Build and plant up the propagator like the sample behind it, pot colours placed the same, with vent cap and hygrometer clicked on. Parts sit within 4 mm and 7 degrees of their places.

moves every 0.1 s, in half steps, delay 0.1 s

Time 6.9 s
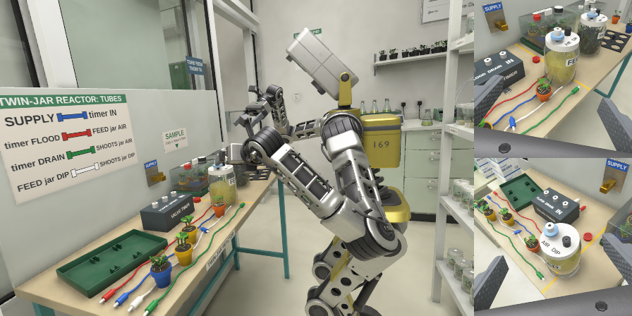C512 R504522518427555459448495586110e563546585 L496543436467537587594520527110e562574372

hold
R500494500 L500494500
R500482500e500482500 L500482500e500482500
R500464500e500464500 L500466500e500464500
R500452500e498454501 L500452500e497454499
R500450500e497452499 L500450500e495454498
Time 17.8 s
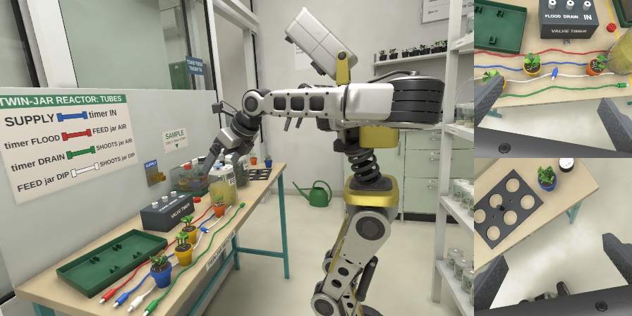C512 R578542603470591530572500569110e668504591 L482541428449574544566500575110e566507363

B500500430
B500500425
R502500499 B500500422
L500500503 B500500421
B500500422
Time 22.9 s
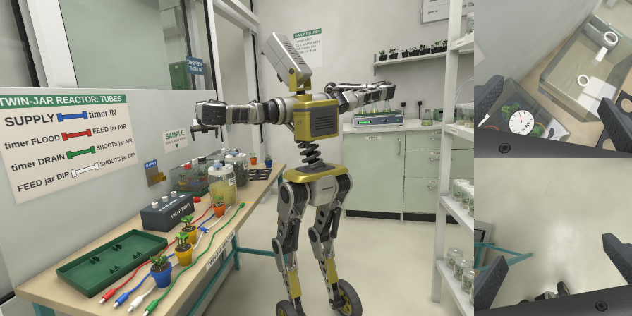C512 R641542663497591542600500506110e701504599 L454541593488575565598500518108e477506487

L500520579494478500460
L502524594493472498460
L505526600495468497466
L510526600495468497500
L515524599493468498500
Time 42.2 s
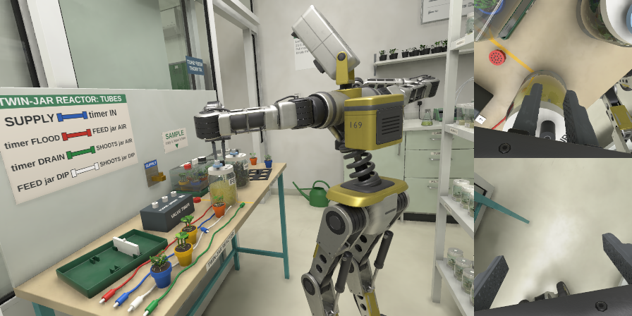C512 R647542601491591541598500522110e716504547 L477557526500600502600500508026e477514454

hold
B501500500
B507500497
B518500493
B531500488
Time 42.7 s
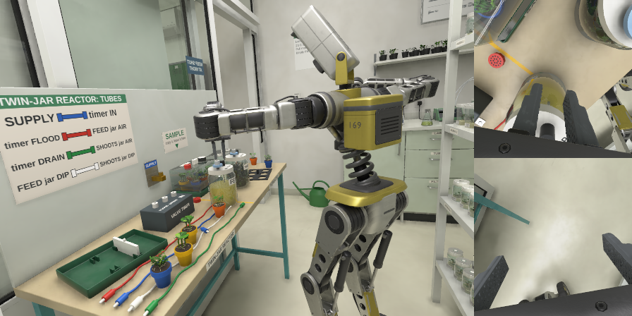C512 R647542602491590542598500521110e716504547 L476557528500600503600500508026e476514455

L498502504 B542499485
B551499481
B558499478
B562499476
B564499476
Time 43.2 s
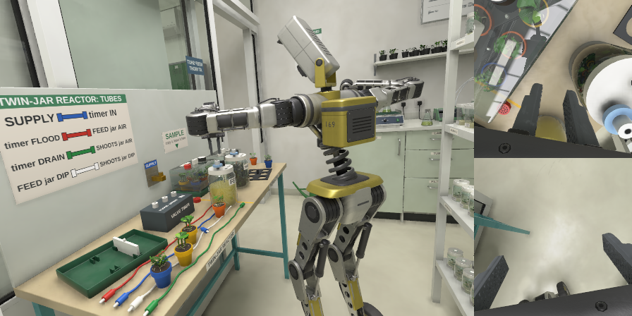C512 R644542622493591542599500515110e710504561 L468557561500600503600500501026e465514484

L501500502 B564498476
R502500499 B562498477
B557499478
B550499481
R499500498 L499500496 B541499484
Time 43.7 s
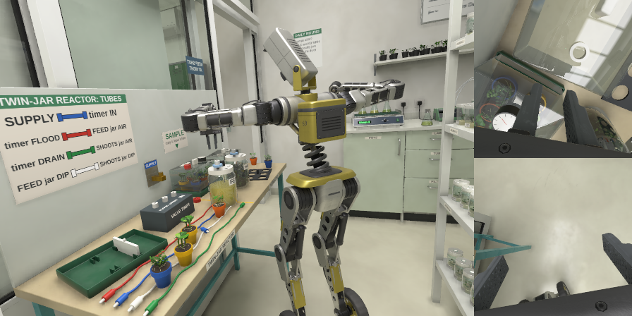C512 R642542649497591542600500506110e702503582 L462557603500600502600500492026e451514527

B530500489
B518500493
L500498497
hold
B496500502
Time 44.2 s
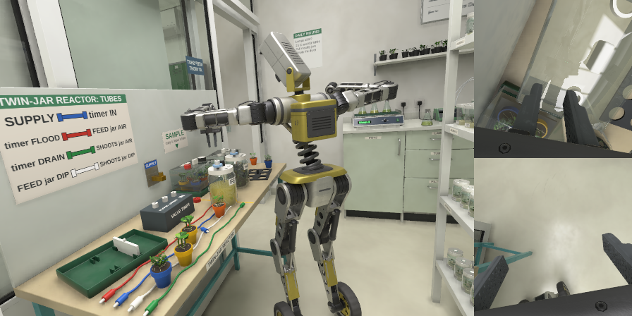C512 R642542657498591542600500503110e699504592 L460557617500600502599500489026e447514545

B491499504
hold
hold
hold
hold
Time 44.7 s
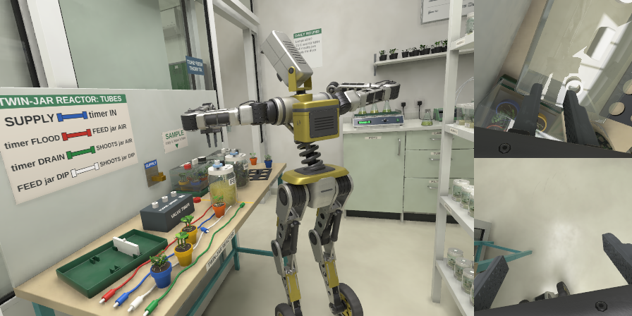C512 R642542656498591542600500504110e700504590 L461558614500600503600500490026e448514542

hold
hold
hold
hold
hold
hold
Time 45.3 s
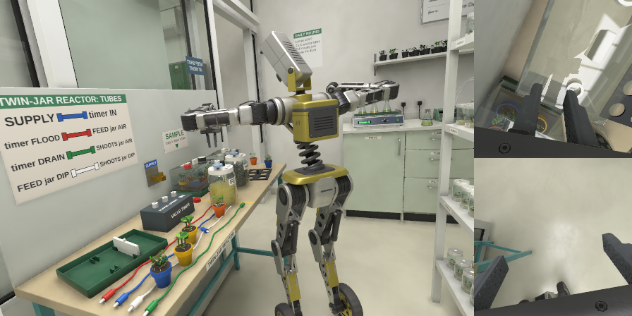C512 R642542656498591542600500504110e700504590 L461557614500600503600500490026e448514542

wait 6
B498500501
B495500502
B494500502
hold
L502500509500502500540 B502500499
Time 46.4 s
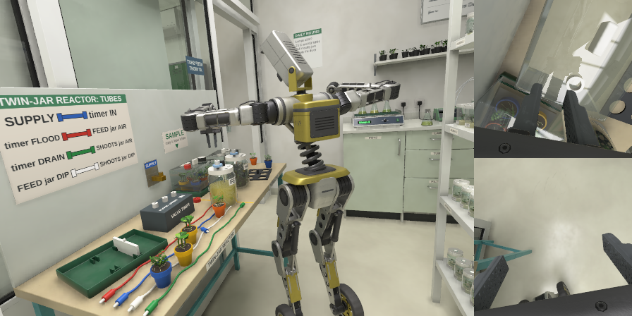C512 R642542654498591542600500504110e700504589 L461557611500600503600500491026e448514539

L510500532499504501540
L519498556497508500540
L527498573497512500530
L530502586497514500500
L532508593496514501500
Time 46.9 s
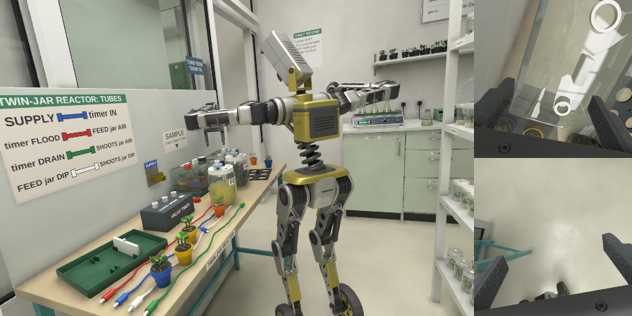C512 R642542655498591542600500504110e700504589 L466557628501600500598499482086e451514558

L533514595497514503500
L533520592499512501500
L532524590499512501500
L530530589499514501500
L530534586499514501500
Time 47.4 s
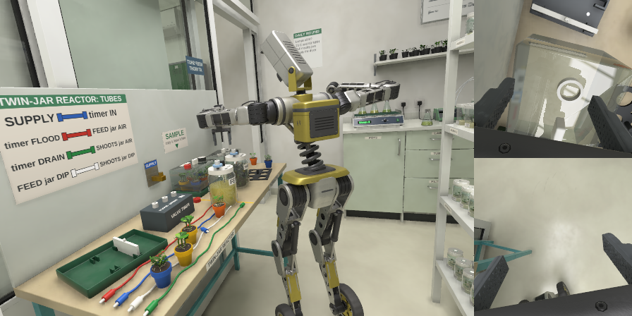C512 R642542655498591542600500504110e700504589 L474562650499600497596500471086e460515579

L529538585499512501500
L525540575499512501500
L518538552499508501500
L509530530
L501516513501502501500
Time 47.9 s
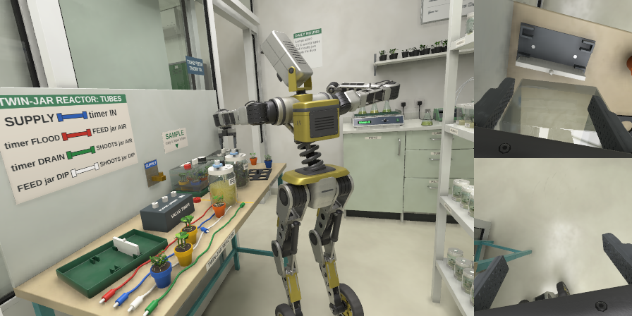C512 R642542655498591542600500504110e700504589 L481572668498600495593499462086e479517598

hold
hold
L496514490500500500460
L492532483500498500460
L492548486500498500460
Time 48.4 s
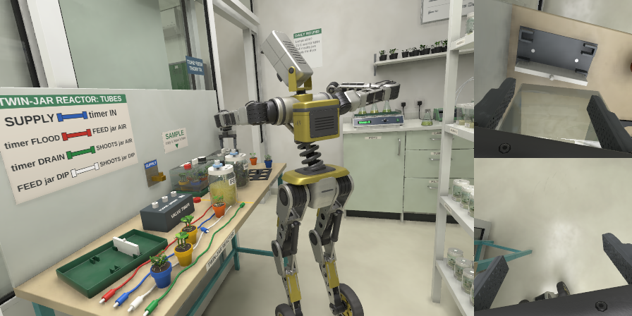C512 R642542655498591542600500504110e700504589 L480576667498600495592500462053e479520598

L497556494500500500475
L500552497
L501542499
L500532500
L500526500
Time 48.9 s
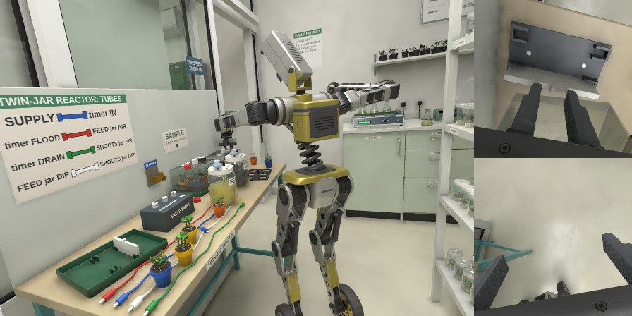C512 R642542655498591542600500504110e700504589 L480588666498600495592500462028e479525598

hold
L501504501
hold
L500500500
hold
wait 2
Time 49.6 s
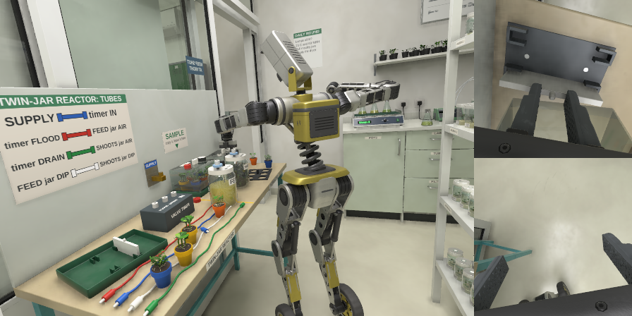C512 R642542655498591542600500504110e700504589 L480590667498600495592500462028e480527598

L499500499
hold
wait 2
L500500500500500500472
hold
hold
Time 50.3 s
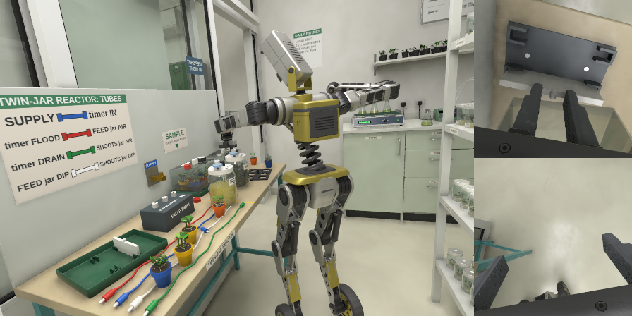C512 R642542655498591542600500504110e700504589 L480591666498600495592500462006e480527598

hold
L500484500
L500458500
L500428500
L500406500
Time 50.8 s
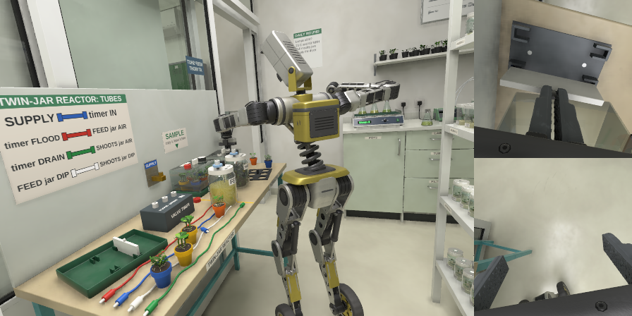C512 R642542655498591542600500504110e700504589 L480584666498600495592500462006e479525597

L497394497
L498394491
L491406476500502500500
L482420454500506500500
L473436432499508499500
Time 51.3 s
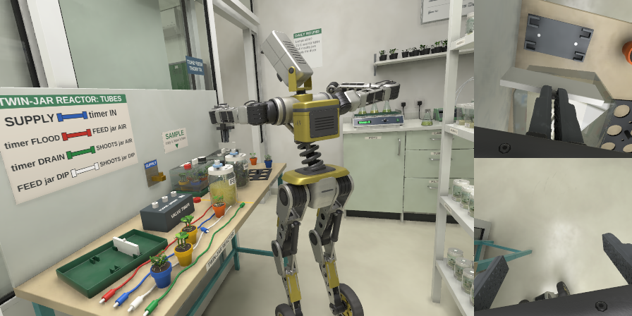C512 R642542655498591542600500504110e700504589 L478556661497600496592501460006e472511592

L467450417499510499500
L464456408499510499500
L463458404499512499500e444474416
L464460405499512499500e453468413
L464460405499510501500e461470411
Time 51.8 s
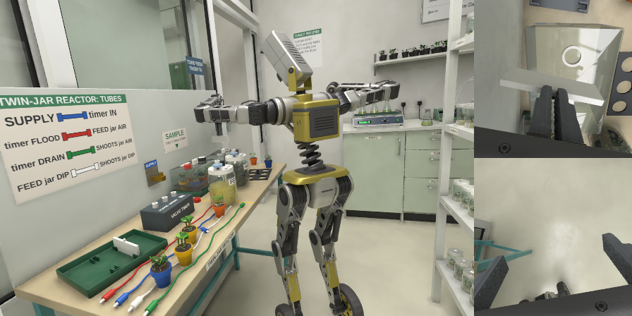C512 R642542655498591542600500504110e700504589 L469544639497600496588500452006e458507575

L469466417499510501500e472480425
L476474435499508499500
L483484461
L494494484
hold
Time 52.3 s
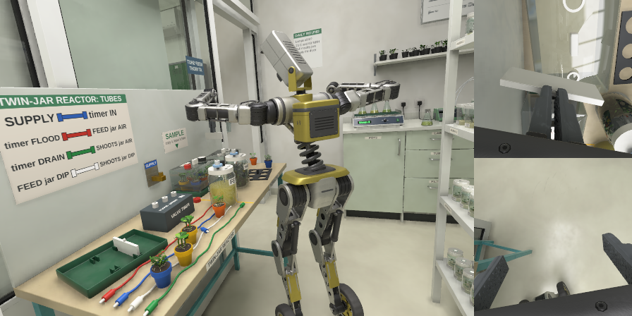C512 R642542655498591542600500504110e700504589 L463537622497600496584500446006e451503557

hold
L499500501
B497500496
L500500500 B490500484
B481501467
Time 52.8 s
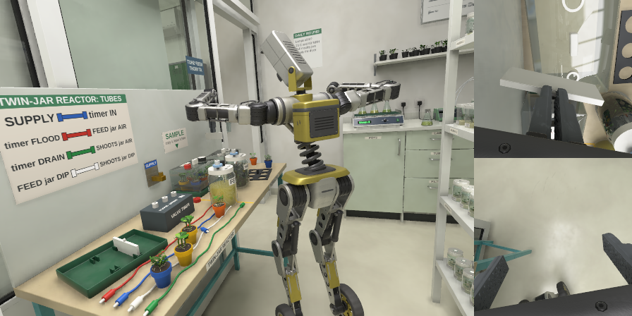C512 R643542653499591542600500503110e701504588 L463537623497600495584500445006e451503557

R504498496 L504498499 B472501451
L503498500500502500500 B465502440
R503500497 L503498500 B462502435
B463502435
B466502441
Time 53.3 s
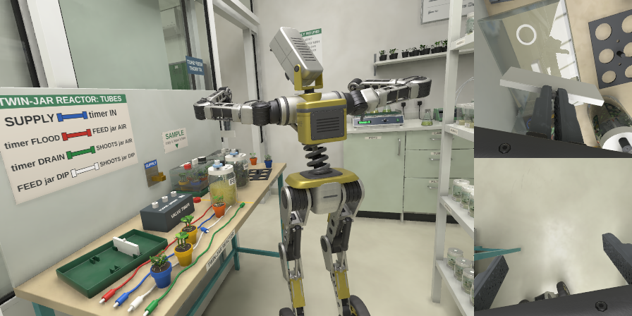C512 R671542617508591542598500480110e712503539 L489537628496600496569500427006e462503568

B473501453
B482501469
R498500503 L497502501 B492501486
R497500505 L495502502 B494500498
B485500502
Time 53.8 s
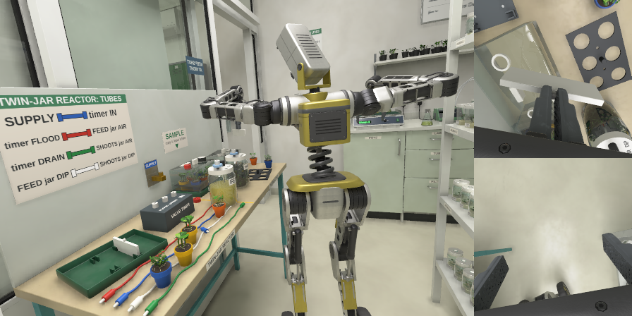C512 R680542599512590541595500470110e712503517 L500537628496600497561500421006e467503571

B471500501
B459500500
B449500501
B442500501
B438500501
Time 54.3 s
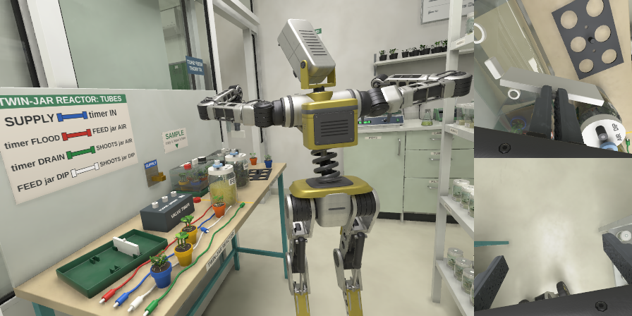C512 R678542576512591540596500471110e712504495 L498537605496600496561500421006e466503547

B436500501
B437500501
B441500501
B447499501
B455499501
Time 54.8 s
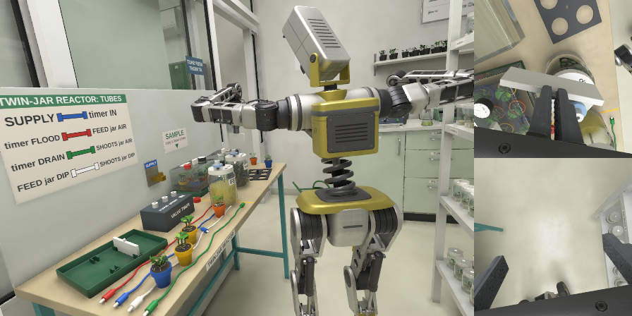C512 R677542546512591541596500471110e711504468 L497537574496600497561500421006e465503519

B465500500
B477501500
B490500500
B499500504
B501500513
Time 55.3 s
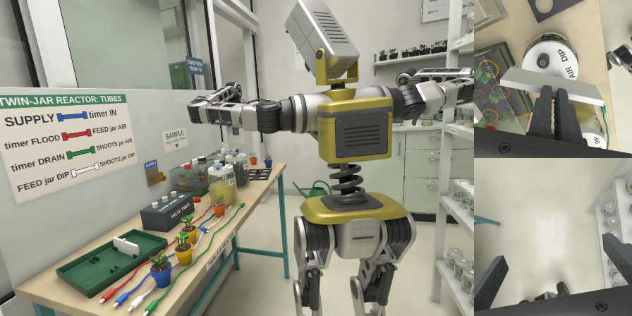C512 R676542533512590541596500472110e710504452 L496537560496600497562500421006e464503502

B501500524
R497500498 L497500496 B500500534
R497500501 B499500544
L500500500500498500500 B499500553
L498500499 B500500560
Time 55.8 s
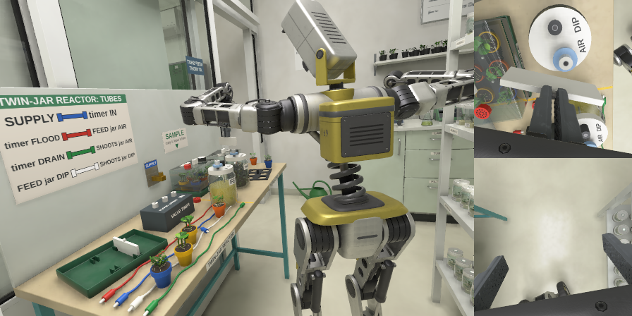C512 R665542544507591542599500483110e709504465 L484537550496600496571500429006e459503491

R499500502 L498500499 B500500566
B500500572
B500500576
L499500499 B500500579
B500500579
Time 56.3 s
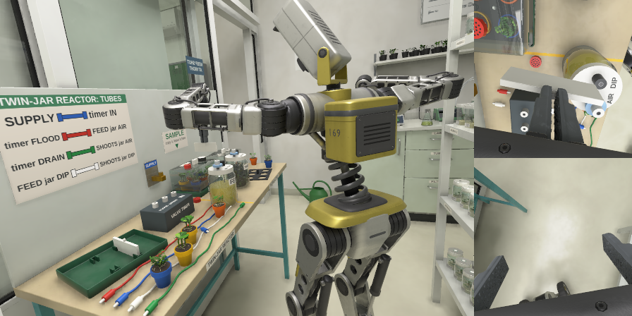C512 R633542565494591542599500513110e697504505 L458537516498600495589500454006e452503450

B500500578
B500500576
B500500573
B500500568
B500500562
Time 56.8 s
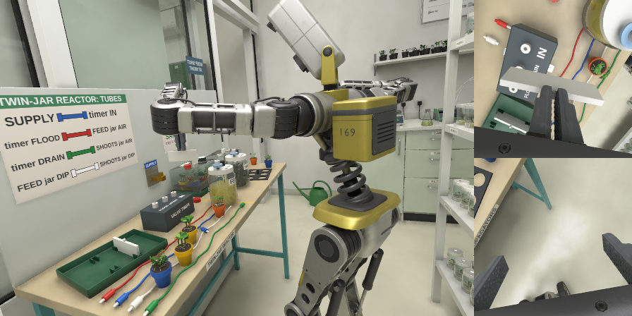C512 R601542574484591539593500538110e681504531 L444537482499600495598500478006e455503420

B500500554
B500500545
R502500499 L501500502 B500500536
B500500526
L500498502 B500500515
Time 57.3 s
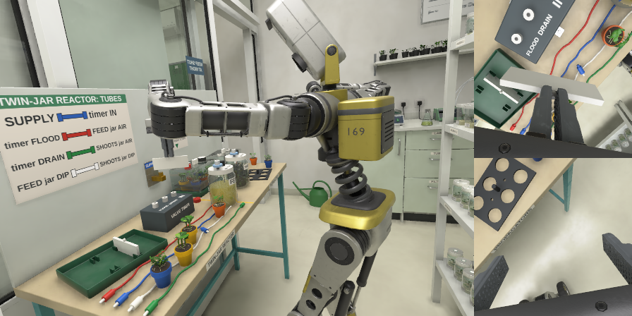C512 R579542576477591536585500553110e663504548 L440537458500600495600500496006e462503397

R502500502 L501498504
hold
hold
hold
L484512481500506500500
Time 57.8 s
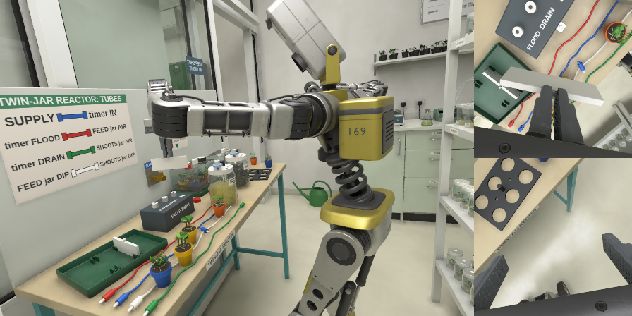C512 R577542576477591535584500555110e661504550 L440537456500600495600500497006e464503394

L467524460500512500500
L451534441500518500500
L441540431500524500500
L437544425500524500500
L435544426500524500500
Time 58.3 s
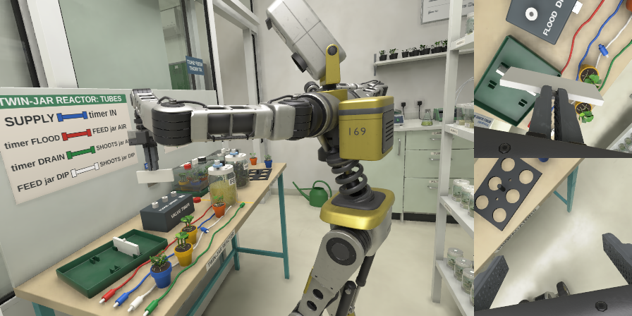C512 R577542576477591535584500555110e661504550 L427546441500600495598499480006e466508385

L435544426500524502500
L435544426500526502500
L437544425500526500500
L437544425498524500500
L438544427498524502500
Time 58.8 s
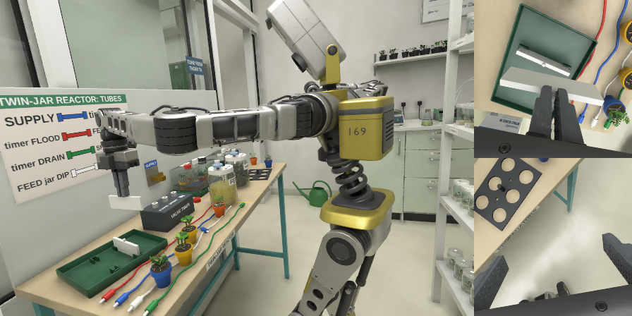C512 R577542576477591535584500555110e661504550 L411557422499600495592499460006e468511381

L439542431500524502500
L452534445500520500500
L466522462500514500500
L482510481498508502500
L495502495
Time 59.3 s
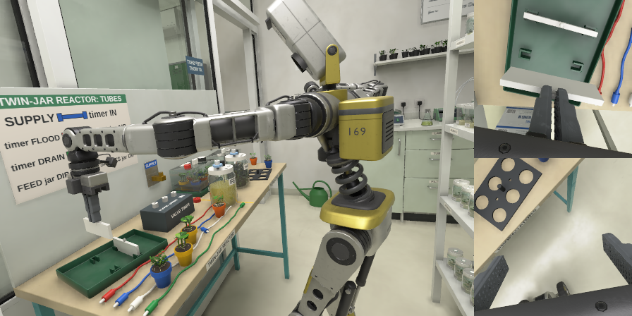C512 R577542576477591535584500555110e661504550 L398566407497600495583500445006e467513383

hold
hold
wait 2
L501500504
L499500504
hold
